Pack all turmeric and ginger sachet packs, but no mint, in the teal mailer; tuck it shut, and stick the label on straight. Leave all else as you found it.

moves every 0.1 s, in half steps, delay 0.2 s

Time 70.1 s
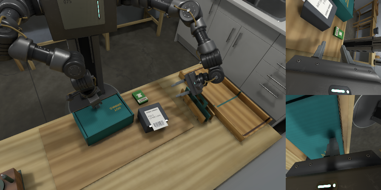C551 R467693384517598511443501582000e399597376 L562682408423564500455446571048e571607464

R497452510496488499510
R495444524488468496507
R491460538479448494510 L499498502
R491472548475434494500
R491478548472430497509e514452518
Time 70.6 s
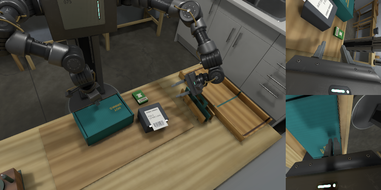C551 R466687386517598509436504577007e398592377 L562683408423564500455446571048e571607464

R491480548473430500500e522454521
R490480550473430500514e525456524
R490480550472430501500e528460523
R488480549473432502510e532462527
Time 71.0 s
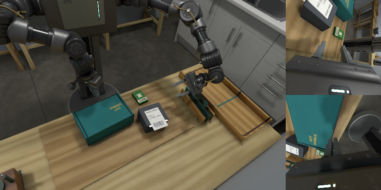C551 R464682395518598500410517539004e400583380 L562683408423564500455446571048e571607464

R488482549472432504500e537462530
R490480550471432506504e541460536
R490480550471432508500e547462540
R491480548473432510504e548460546
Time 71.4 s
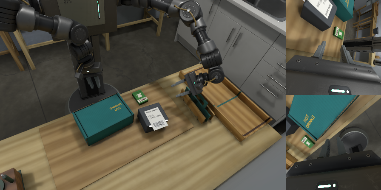C551 R462678405520598490402519491022e406575385 L562682408423564500455446571048e571607464

R490480547472434511500
R490484543474442511500
R494488528484462508500
hold
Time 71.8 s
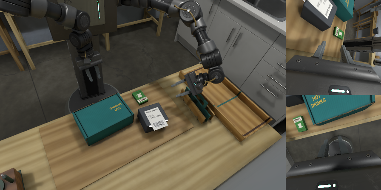C551 R461674415521596480416507446030e415567394 L562682408423564500455446571048e571607464

R499500502
R498502499500500500500
hold
hold
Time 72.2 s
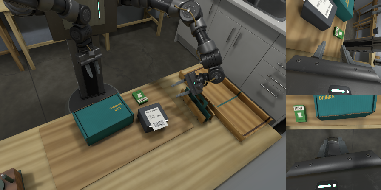C551 R460673418521595477427500432030e419565398 L562683408423564500455446571048e571607464

B504500497
B516500487
B533499474
L498504489 B546498463
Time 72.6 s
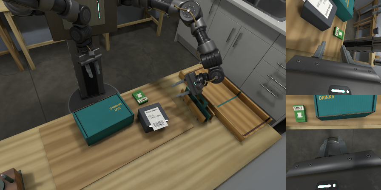C551 R460673418521595476427499432030e420565397 L562682408423564500455446571048e572607464

B551498459
B548498463
B538499471
B522499483
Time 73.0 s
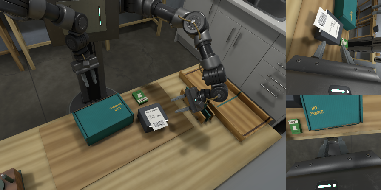C551 R458673399519595475421499439030e416565383 L558683379424564508461446574048e573607435

L502494514
hold
hold
hold
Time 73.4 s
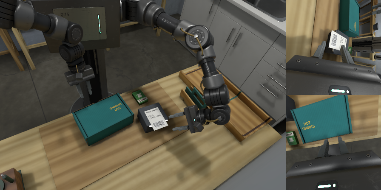C551 R455673386517595474417500444030e412565374 L554683361424564513466445576048e572606416

hold
hold
hold
hold
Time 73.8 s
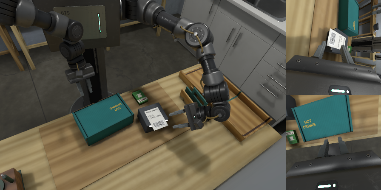C551 R455673388517595474417500444030e412565374 L555683362424564512466446577048e573607417

hold
hold
hold
L483518500
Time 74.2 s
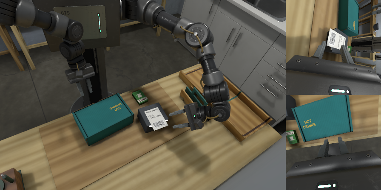C551 R455673388517595474417500444030e412565374 L555682363424564512466446577048e573607417

L466534499
L456544499500498500500
L457540498
L460536503
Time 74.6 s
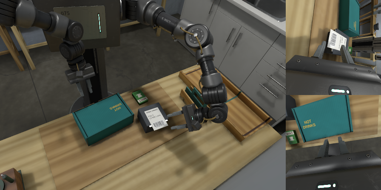C551 R455673388517595474417500444030e412565374 L552686363424564512466446577048e572608416

L466530505
L479518504
hold
hold
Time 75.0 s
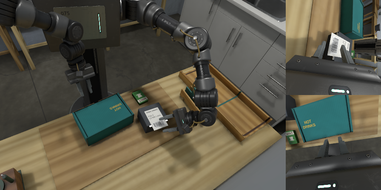C551 R455673388517595474417500444030e412565374 L544693363424564511465446576048e572611416

L500500500500500500460
L500500500500500500460
L500500500500500500460
L500498500500500500471
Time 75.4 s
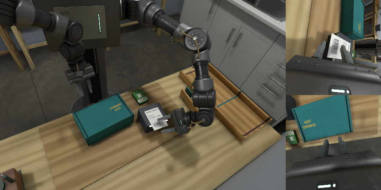C551 R455673388517595474417500444030e412565374 L543694363424564511465446576044e572612416

hold
hold
L499524502
L498518506
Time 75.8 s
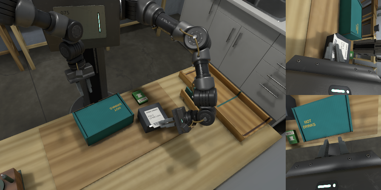C551 R455673388518595474417500444030e412565374 L543691363424564511466445576007e572611416

L496508509
L495502514
L493500512
L497506508
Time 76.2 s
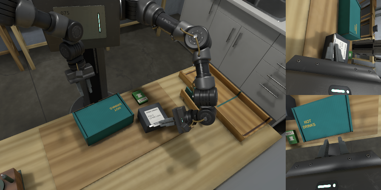C551 R455673388517595474417500444030e412565374 L543689363423563512466444575004e573610417

L498504503
L499480502
L500450500
L500414500
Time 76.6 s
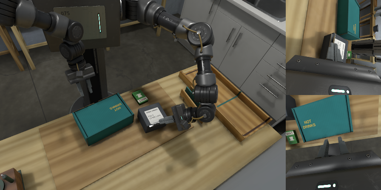C551 R455673388517595474417500444030e412565374 L542688365423563511465445576000e575607419

L500398500
L499394502
L498406503
L499438502
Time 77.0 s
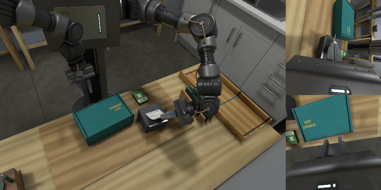C551 R455673388517595474417500444030e412565374 L542675365424564511465446576000e576598422

hold
L500498500
hold
hold
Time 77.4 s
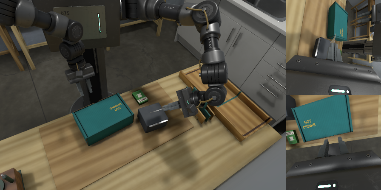C551 R455673388517595474417500444030e412565374 L542662365424565511465446576000e576589425

L460502503503498502500e504512501
L419502504505494504500e512524507
L389504504506492505500e512530507
L380504503509492504500
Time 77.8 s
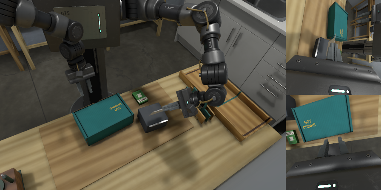C551 R455673388517595474417500444030e412565374 L540662365424564511465445576000e576590425

L376504505509492504500
L376504505508492506500
L379504504508490506500
L379504504508490506500
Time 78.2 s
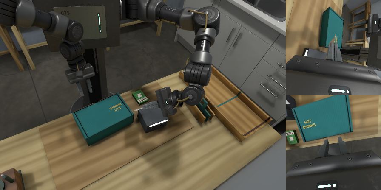C551 R455673388517595474417500444030e412565374 L518663366422561511463440571000e578596425

L378502503508492506500
L375504504508492506500
L375504504508492506500
L382508504509492504500
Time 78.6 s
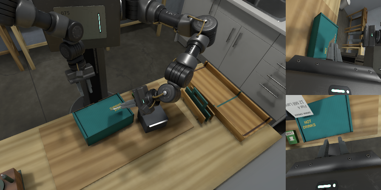C551 R455673388517595474417500444030e412565374 L494664367419558510461435565000e575603421

L408524503506494505500
L443542500505496504500
L479554494e483532482
R504504498 L502556487e487524488
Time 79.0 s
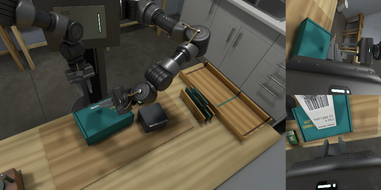C551 R455673388517595474417500444030e412565374 L472666367417555509460430560000e568609413

R511520486 L514556481500498500500
R520540470 L516552475
R527556458 L516552475
R529560454 L513552480
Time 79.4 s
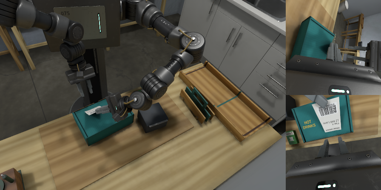C551 R456674387517595474417499444030e413566373 L470676365416554509460429558000e565615410

R528560456501500498500 L510548487
R524558461 L507540490
R516550475500500500500 L504524495
R508540489
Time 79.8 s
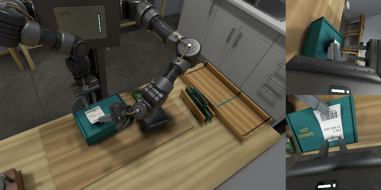C551 R461685379517595474417500444030e414579367 L473686361416554509460429558000e563621408

R501522498
Re503502500
hold
hold
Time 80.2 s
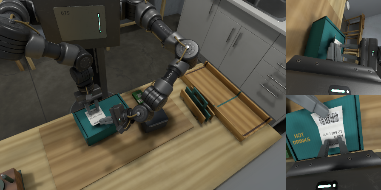C551 R463693376517595474417500444030e415586365 L474688360416553509461429558000e562622408

hold
L500508500500500497512
hold
hold
L500508500
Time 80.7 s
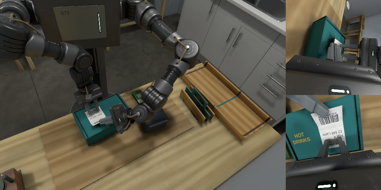C551 R463693376517595474417500444030e415586365 L474688360416553509461429558000e562622408

hold
R500504497500500500500
hold
hold
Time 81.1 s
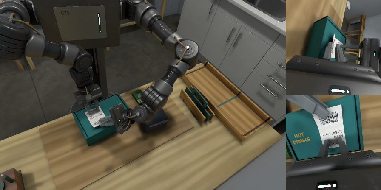C551 R463693376517595475417500444030e415586365 L474689360416554508460429558012e562622407

L504498495
L510494483
L521480468
L529462454
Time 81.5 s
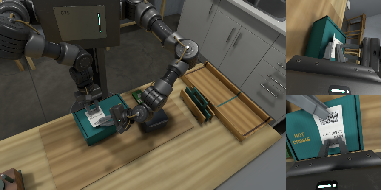C551 R463693376517595475417500444030e415586365 L474689360416554509460429558012e562622407

R502496494 L535440446500500500505
R507480488 L539420442
R518476473 L539410442500500500527
R528486459 L539402442
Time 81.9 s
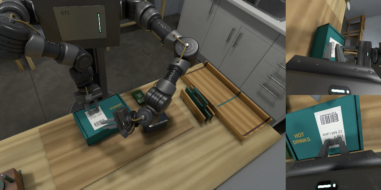C551 R463693376517595475417500444030e415586365 L479682353416554509460429558012e560618406

R528506459 L535410446500500500529
R518522473 L533420450
R506524489 L525446464
R501514498 L512470481
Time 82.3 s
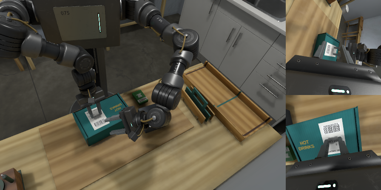C551 R468690369517595475417500444030e414585365 L487664342416554508460429558053e556607403

hold
hold
R501498498
R506484492e496480505
